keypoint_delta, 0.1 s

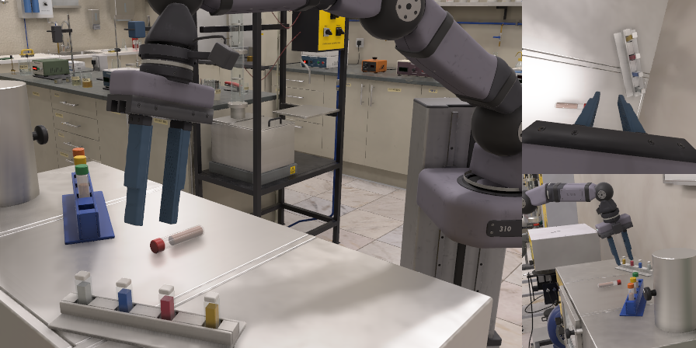R -134 244 629, -11 96 -24, -64 -26 -73, 42. Camera 327, 0 29 96, 100 0 0

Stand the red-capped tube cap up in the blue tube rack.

R499500510518498496488509529
